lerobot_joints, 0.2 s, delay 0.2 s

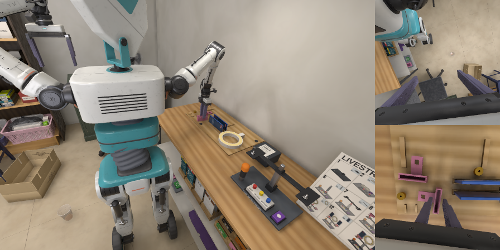R joints -40 128 -20 94 -41 33 72, 348 -549 51, 0 0 -100, -100 -4 0, 33. L joints -11 134 45 100 -40 104 -141, 338 282 472, 0 0 -100, 0 100 0, 128. Torso joints 400. Base. Camera -669 -18 720, 77 -31 -56, -33 -94 6
{"right_j1.pos": -39.9, "right_j2.pos": 128.0, "right_j3.pos": -19.7, "right_j4.pos": 94.4, "right_j5.pos": -40.6, "right_j6.pos": 32.9, "right_j7.pos": 71.9, "right_grip.pos": 26, "left_j1.pos": -10.8, "left_j2.pos": 134.4, "left_j3.pos": 45.0, "left_j4.pos": 99.9, "left_j5.pos": -40.4, "left_j6.pos": 103.9, "left_j7.pos": -141.1, "left_grip.pos": 100, "t1.pos": 399.5, "forward.pos": 0.0, "left.pos": 0.0, "turn_left.pos": 0.0}

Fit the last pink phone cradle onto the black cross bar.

{"right_j1.pos": -44.1, "right_j2.pos": 127.1, "right_j3.pos": -17.4, "right_j4.pos": 93.1, "right_j5.pos": -41.1, "right_j6.pos": 30.9, "right_j7.pos": 72.2, "right_grip.pos": 26, "left_j1.pos": -10.8, "left_j2.pos": 134.4, "left_j3.pos": 45.0, "left_j4.pos": 99.9, "left_j5.pos": -40.4, "left_j6.pos": 103.9, "left_j7.pos": -141.1, "left_grip.pos": 100, "t1.pos": 399.5, "forward.pos": 0.0, "left.pos": 0.0, "turn_left.pos": 0.0}
